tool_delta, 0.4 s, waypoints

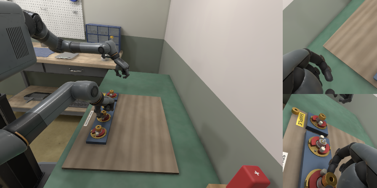R -144 457 551, 1 100 3, 46 -3 89, 11, tips 17 27 108, 25 64 109, 6 45 64, -14 43 57. L -96 403 896, 0 100 0, -97 0 25, 5, tips 17 -31 107, 25 -62 109, 6 -43 74, -13 -40 67. Base. Camera 512, 5 51 86, 100 -10 0

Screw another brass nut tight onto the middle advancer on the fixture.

R501502494500500498506t500495500i500504500m500500500r500500500 L500500500500500500501t500500500i500500500m500500500r500500499 B500500500
